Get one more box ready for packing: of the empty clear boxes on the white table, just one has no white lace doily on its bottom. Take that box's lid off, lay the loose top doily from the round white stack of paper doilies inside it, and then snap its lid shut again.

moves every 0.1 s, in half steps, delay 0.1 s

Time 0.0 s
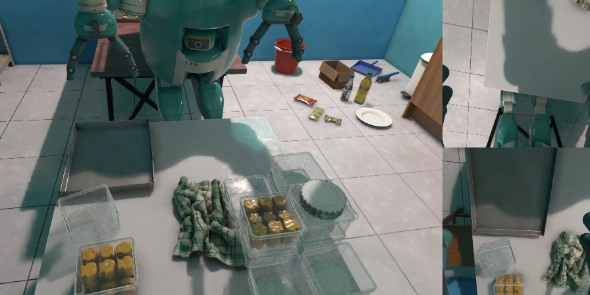C538 R433589429500600500594500533126t500425646i512574647m488574647e371543470 L538580448500600500406500466126t500575645i512426647m488426647e589534501

hold
R500506500e501510497 L500506500e502516495
R500520500e499532492 L500520500e505548485
R499538498e500552489 L501540497e507574478
R499550498e500562489 L501550497e507584478
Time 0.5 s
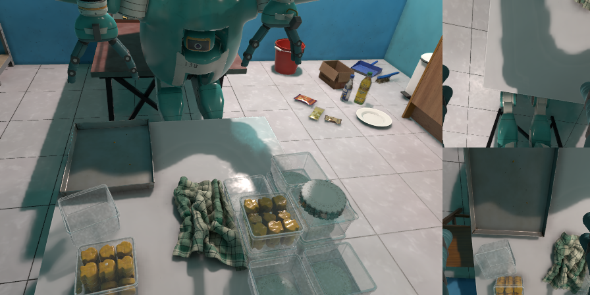C538 R433592429500600500595500533126t500425646i512574647m488574647e371546469 L538583448500600500406500466126t500575645i512426647m488426647e590538499

R500554500e498564490 L500556500502500499500e505586479
R500546500500500500500e499556492 L498546501e504570483
R500538500e500548494 L500538500e503560486
R500534500e500546494 L500534500e504558488
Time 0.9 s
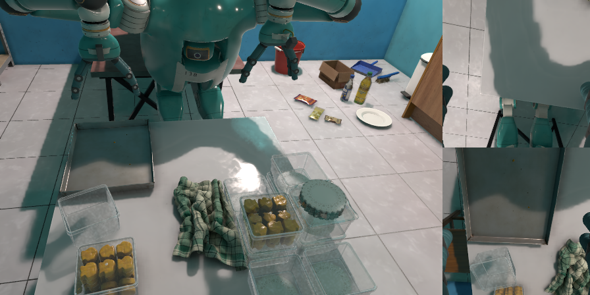C538 R433603428500600500594500533126t500425646i512574647m488574647e370559467 L538594448500600501406500466126t500575645i512426647m488426647e591556495

R500532500e500544494 L500532500e502554489
R500526500e502544493 L500524500498500501500e500550489
Re502538493 L501512502
L499502503e497520493
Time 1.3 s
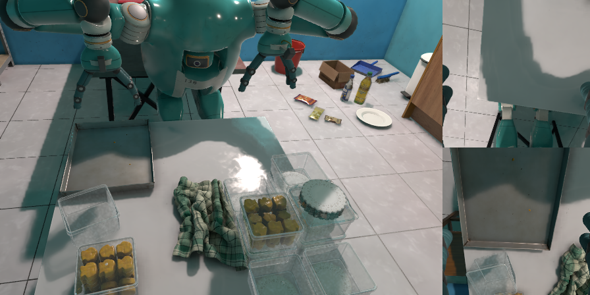C538 R433609428500600500594500533126t500425646i512574647m488574647e370569466 L538600448500600500406500466126t500575645i512426647m488426647e592567492

hold
hold
R500502500
R499502498
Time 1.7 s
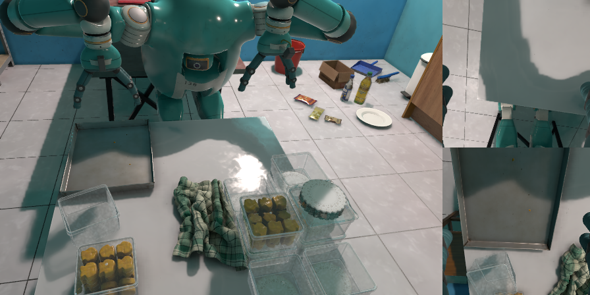C538 R433609428500600500595500533126t500425646i512574647m488574647e371571465 L538599448500600500406500466126t500575645i512426647m488426647e591570491

R496506482498498501500
R493512458497494499500
R490518433497490497500
R485522414495488498500
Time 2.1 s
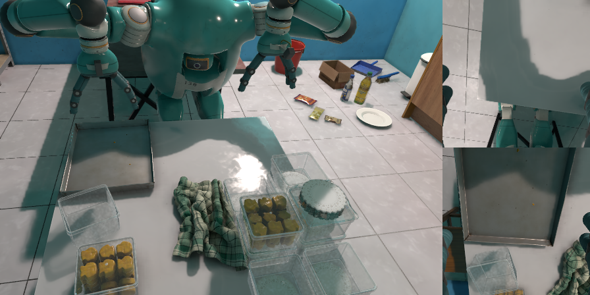C538 R431610422501600499593499536126t500425646i512574647m488574647e371573464 L538600449500600500406500466126t500575645i512426647m488426647e591570491

R482526402495488498500
R481526398493488498500
R482526396493486498500
R483526398493486498500
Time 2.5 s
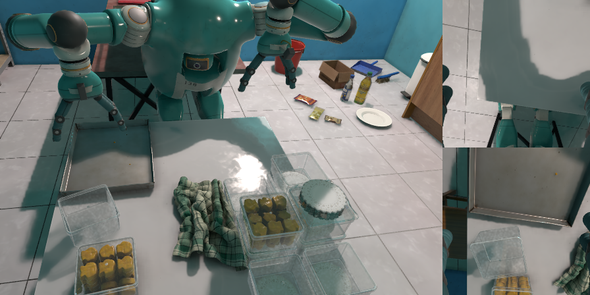C538 R427616401503600496590499544126t500425646i512574647m488574647e376579458 L538600448500600500406500466126t500575645i512426647m488426647e591570491

R484524408493488498500
R485520416493488498500
R486516430495490498500
R490514444496494500500
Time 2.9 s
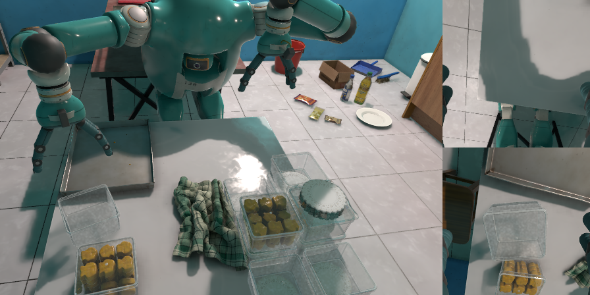C538 R424621382505600493585499552126t500425646i512574647m488574647e384584450 L538600448500600500406500466126t500575645i512426647m488426647e591570491

R494508466496496500500
R499502487
hold
hold
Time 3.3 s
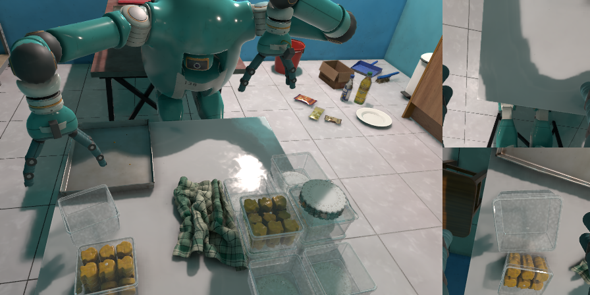C538 R423622377506599491584500554126t500425646i512574647m488574647e389585447 L538600448500600500406500466126t500575645i512426647m488426647e591570491

R512510491
R523522483
R536534476500502500500
R541542472
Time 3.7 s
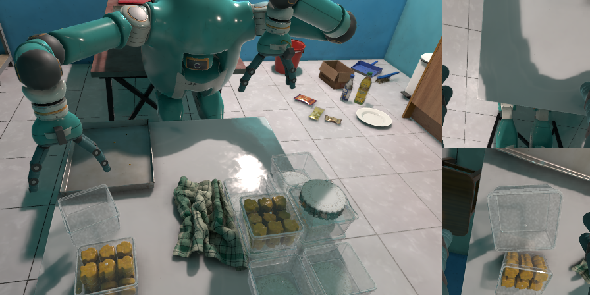C538 R426625374506599491584500554126t500425646i512574647m488574647e391587445 L538600448500600500406500466126t500575645i512426647m488426647e591570491

R538550475
R527554481
R514552491
R505544496
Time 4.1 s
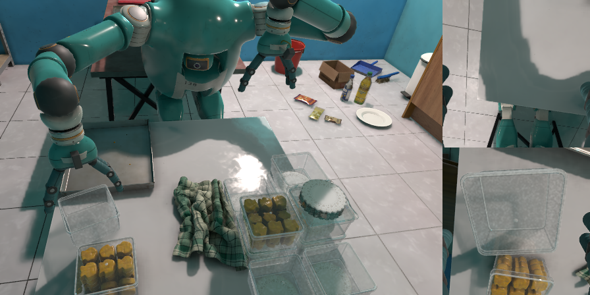C538 R433636369505599491584500554126t500425646i512574647m488574647e398591442 L538600448500600500406500466126t500575645i512426647m488426647e591570491

R502536499
R500526500
R498514501
hold
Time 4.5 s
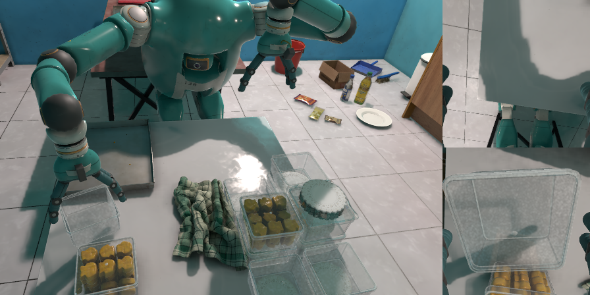C538 R433643369505599491584500554126t500425646i512574647m488574647e398595442 L538600448500600500406500466126t500575645i512426647m488426647e591570491

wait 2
Rt500504500i500496500m500496500
Rt500505500i500495500m500495500
R502498499
Rt500504500i500496500m500496500
R501500502t500504500i500496500m500496500
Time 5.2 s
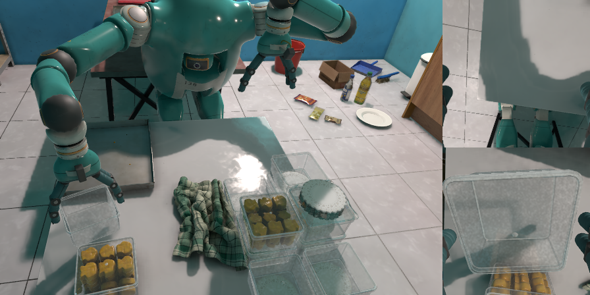C538 R433643369505599491584500554122t500430646i512569647m488569647e398595442 L538600448500600500406500466126t500575645i512426647m488426647e591570491

Ri500496500m500496500
Rt500503500i500496500m500496500
Rt500503500i500496500m500496500
Rt500503500i500496500m500496500
Rt500499500i500501500m500501500
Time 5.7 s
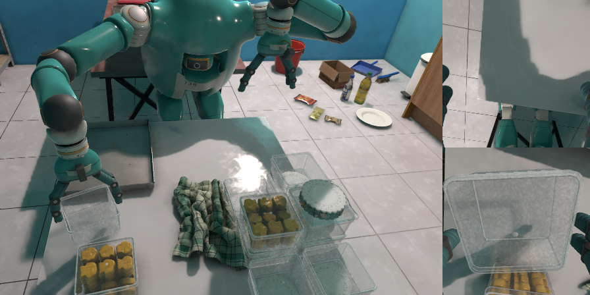C538 R433643369505599491584500554111t500434646i512562647m488562647e398595442 L538600448500600500406500466126t500575645i512426647m488426647e591570491

Rt500507502i500496501m500496501
Rt500515503i500490502m500490502
R500496500t500520503i500485502m500485502 L500502500500502500500
R500480500t500518502 L494508500493508503500e509500507
R502460499t500519501i500484501m500484501 L486516503484516504500e518504513
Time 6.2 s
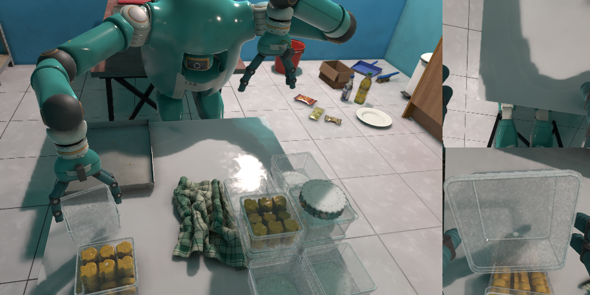C538 R433643369505599491584500554108t500437647i512562647m488562647e398595442 L538600448500600500406500466126t500575645i512426647m488426647e591570491

R505440507 L482524504481522505500e520512514
R513434517 L480528503479526508500
R532452539 L479528501478528508500
R551476562 L479528501478528508500
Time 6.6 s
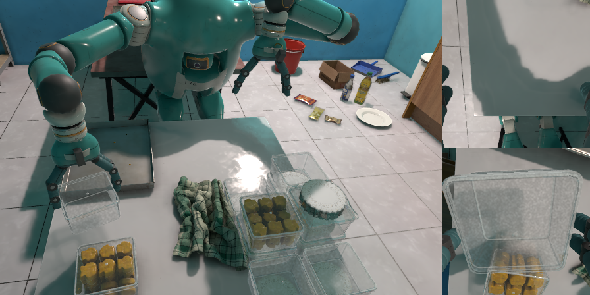C538 R434632371506599491584500554108t500436646i512561647m488561647e398590442 L534604449495599487402493482126t500575645i512426647m488426647e595573494

R558494574 L477530502478528508500
R561498575 L477530502478526508500
R561500575 L479530501478526508500
R561502575 L479528501478528508500
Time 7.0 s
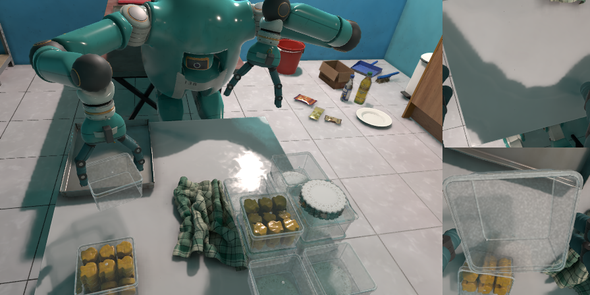C538 R447629385505599490584501554108t500436646i512561647m488561647e394590444 L529611449485595473401485504126t500575645i512426647m488426647e600579498

R561502575 L480530503478528508500
R560500574 L480528503478526508500
R561500575 L477530502476526509500
R560500574e520494490 L479530501478528508500
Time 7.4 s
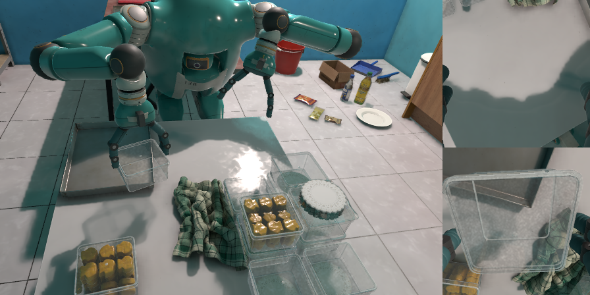C538 R460629402505599490584501554108t500436646i512561647m488561647e394592444 L524617449473588461405482527126t500575645i512426647m488426647e605586502

R560500574e525490488 L479530501478528508500
R560500574e533498485 L479528501478526508500
R562502575503498501500e540494483 L479530501477526507500
R562502573e540486483 L479530501475528507500
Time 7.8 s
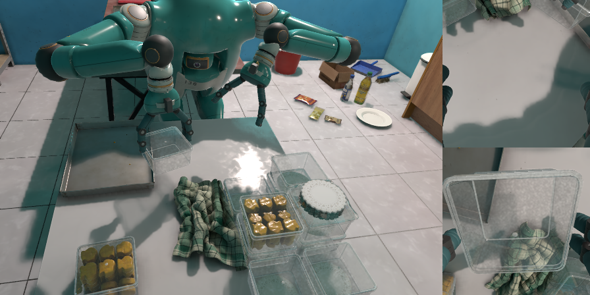C538 R473629418506599490584501554108t500436646i512561647m488561647e400591441 L519623449459579454414483548126t500575645i512426647m488426647e608594507

R560500574 L479530501476528509500
R557506572e547494484 L479530501478526508500
R544526554e534494489 L478530500478526508500
R528546534e521510494 L480530499478526508500
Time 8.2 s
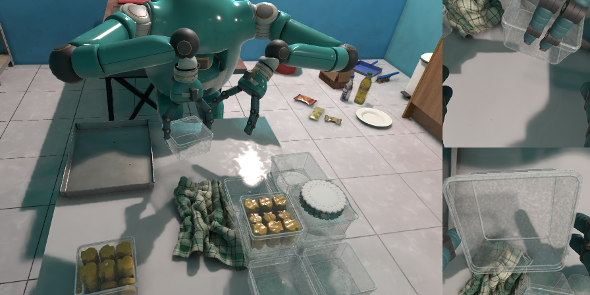C538 R486630433505599491584501554108t500436646i512561647m488561647e410589437 L514629449445568451427489567126t500575645i512426647m488426647e611603513

R513554517 L482526498481524507500
R504550505 L485522499483520506500
R500540500 L485520501485518506500
R500530500 L489516500489514504500
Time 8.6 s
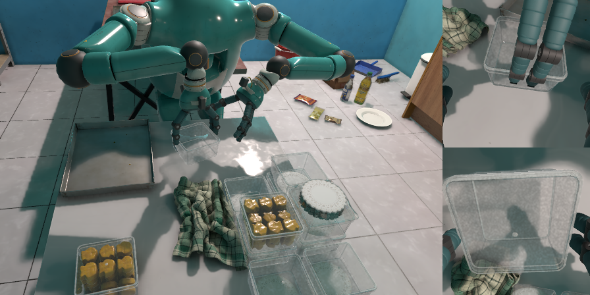C538 R490640438505599491584501554108t500436646i512561647m488561647e413593437 L510634449433557453440496580126t500575645i512426647m488426647e611609517

R500514500499500498500 L494508500494508502500
hold
L500500500
hold
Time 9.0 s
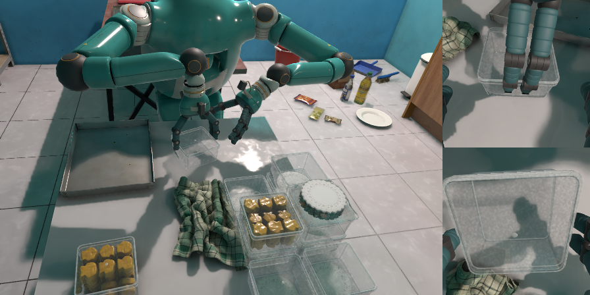C538 R490643438506599491584500554108t500436646i512561647m488560647e412595437 L508637450429553454446500584126t500575645i512426647m488426647e611611518

L499502498t500496500i500504500m500504500
R499502498 L495518498497500503500t500492503i500506502m500506502
R499500498 L492536495495500508500t500497500i500503500m500503500e496528512
L488552492493500511500t500492502i500506502m500506502e490542514
L483558489492498512500t500482503i500514503m500514503e485550512
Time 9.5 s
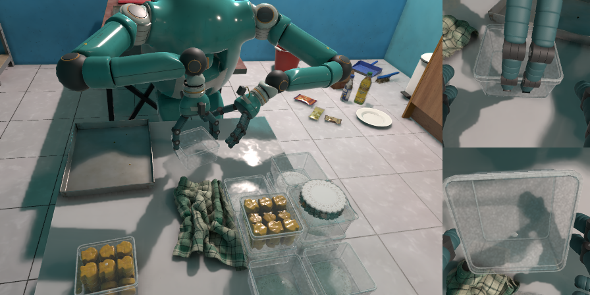C538 R490643438506599491584500554108t500436646i512561647m488561647e412595437 L507641449427549453446500584122t500569647i512431648m488431648e611614519

L479552489t500499500i500502500m500502500e479548501
L477540485497500503500t500508497i500495498m500495498
L479530484t500513496i500491497
L483520489t500507497i500495498
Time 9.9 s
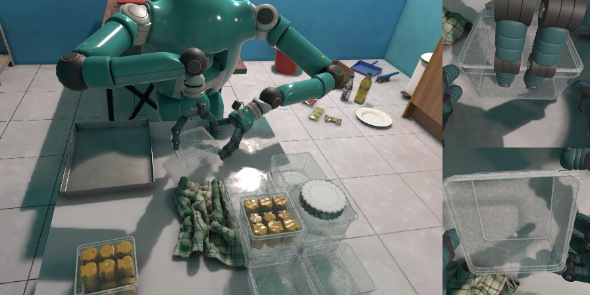C538 R490643438506599491584500554108t500436645i512560647m488560647e412595437 L502652446425544451446500584117t500568647i512434648m488434648e607623519

L492510495t500502499
hold
Lt500499501
hold
Lt500494500i500505500m500503499
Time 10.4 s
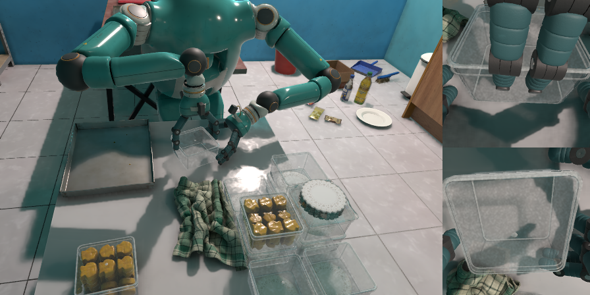C538 R490643438506599491584500554108t500436645i512560647m488560647e412595437 L500654445425544451446500584124t500571646i512430646m488431647e604626518

L497502499m500504500
L494504496i500505500m500504500
Lt500497500i500505500m500505500
L497500497i500505500
L497500499t500497500i500505500m500504500
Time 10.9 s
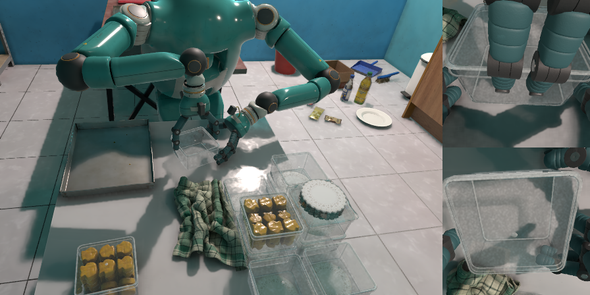C538 R490643438506599491584500554108t500436645i512560647m488560647e412595437 L500654444425544451446500584112t500565645i512437647m488436647e604627517

Lt500497500i500505500m500504500
Lt500499500i500505500m500504500
Lt500502500i500505500m500505500
Li500500501m500505500
Li500499500m500505500
Lt500497500i500501500m500501500
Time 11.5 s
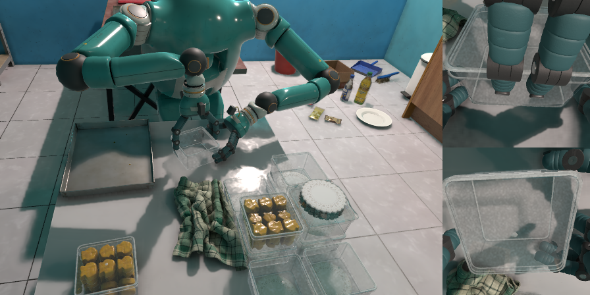C538 R490643438506599491584500554108t500436645i512560647m488560647e412595437 L499654444425544451446500584104t500564645i512443647m488444647e603627517

Lt500489502i500507501m500505501
Lt500482502i500513501m500511501
Lt500478502i500517501m500516501
Lm500516501
Li500517500m500517500
Lt500480501
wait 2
R500496500
R500492500
R500490500
R500486500
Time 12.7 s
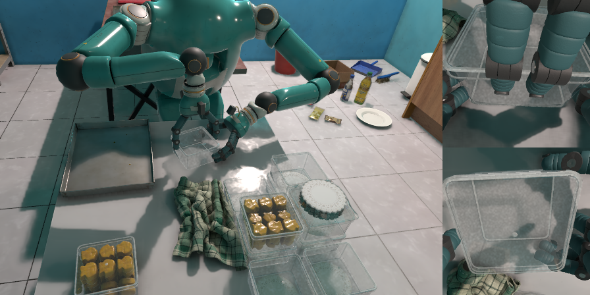C538 R490643438505599491584500554108t500436646i512560647m488560647e412594437 L499654444425544451446500584100t500562645i512444647m488445647e603627517

R500482500
R500484500
R500486500
R500488500
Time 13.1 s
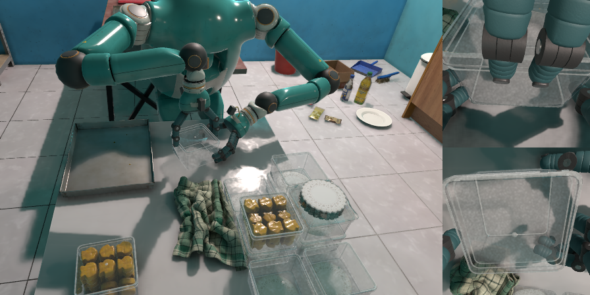C538 R490640438506599491584500554108t500436645i512560647m488560647e413593437 L499654444425544451446500584100t500562645i512444646m488445647e603627517

R500492500
hold
hold
hold
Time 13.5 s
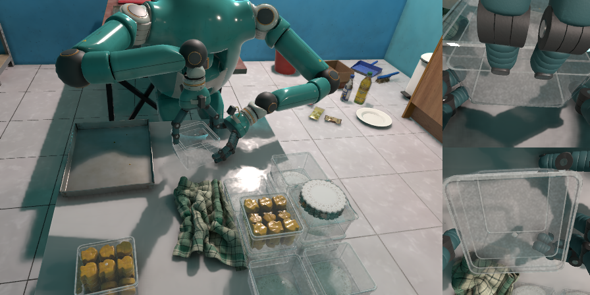C538 R490638438506599491584500554108t500436645i512560647m488560647e413592437 L499654444425544451446500584100t500562645i512444646m488445647e603627517

Lt500490502i500508501m500508501
Lt500500499i500500501m500500501
Lt500501500i500499500m500499500
Lt500503500i500498500m500498500
Lt500503501i500497500m500497500
Lt500506500i500492500m500491500
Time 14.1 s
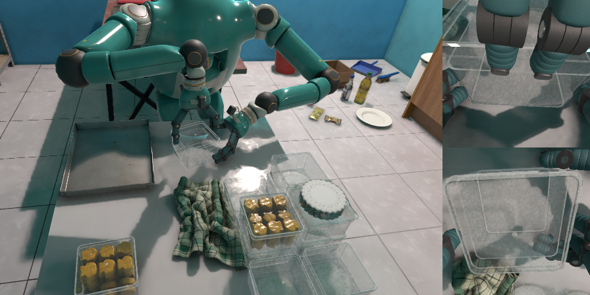C538 R490638438506599491584500554108t500436645i512560647m488560647e413592437 L499654444425544451446500584106t500565645i512442647m488443647e603627517

Lt500506500i500490500m500489500
Lt500504500
hold
hold
Lt500499500
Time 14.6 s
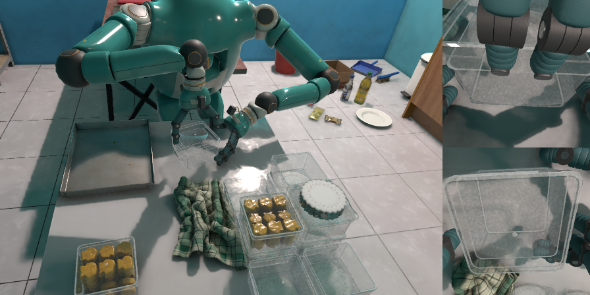C538 R490638438506599491584500554108t500436645i512560647m488560647e413592437 L499654444425544451446500584123t500571645i512431647m488431647e603627517

hold
L505494502
L514482510
R494490500 L525466516
R482472498 L537448524
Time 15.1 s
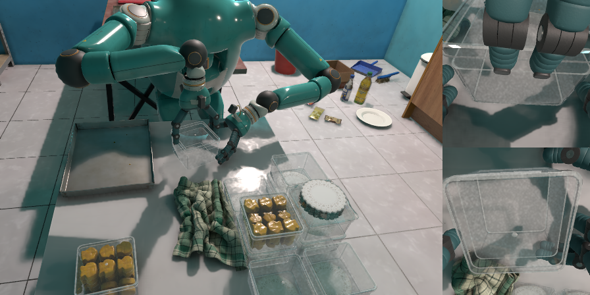C538 R490638438506599491584500554108t500436645i512560647m488560647e413592437 L501652445425544451446500584122t500570645i512431647m488431647e605626518

R460460496 L544428526503498501500
R433464493 L546410521503496503500
R413472490 L547404506508490505500
R402482490 L549410488514480510500e525432516
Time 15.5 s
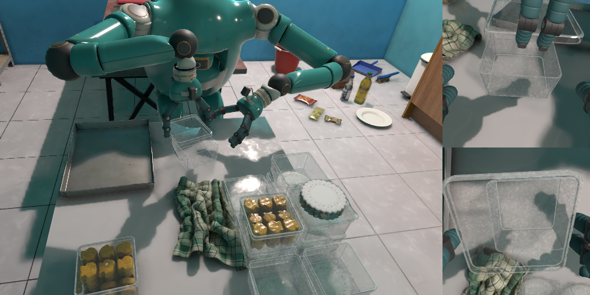C538 R481631437506599491584500554108t500436645i512560647m488560647e404588439 L510637450425544450444499583122t500570645i512431647m488431647e613614523

R400488491501500502500 L553418471519474512500
R407492490 L553426461522472513500
R417492491 L556436451522472513500
R429492493 L559446446522470513500
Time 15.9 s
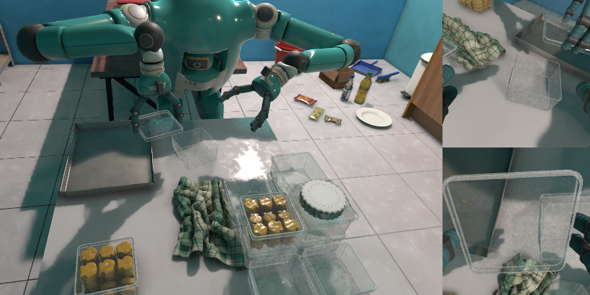C538 R461628435506599491584500554108t500436645i512560647m488560647e384581450 L521620445431546444431483571122t500570645i512431647m488431647e618601526

R447494495 L560456439520470514500
R459496494 L563464429520470514500
R473498497 L566472421522470513500
R489498498 L568478419522470513500
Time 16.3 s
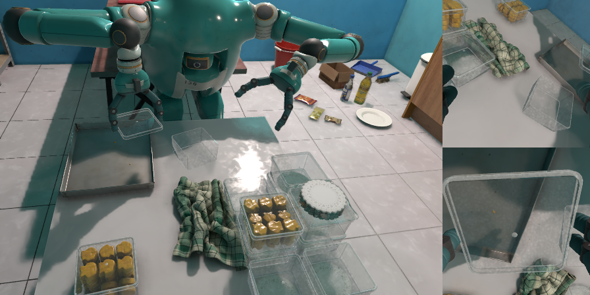C538 R448627434506599491584500554108t500436645i512560647m488560647e373575461 L534610431439549437421466550122t500570645i512431647m488431647e617596524

L569482416520470514500e485486465
L568484414522470513500
L569482416522470513500
L569482416522470513500
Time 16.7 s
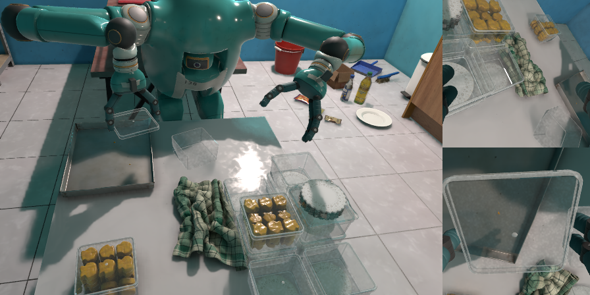C538 R447626433505599491584500554108t500436645i512560647m488560647e372574462 L550605413448554433416451525122t500570645i512431647m488431647e614593515

L570482414521468511500
L570482414521468511500
L568492414519470512500
L564510416520470514500
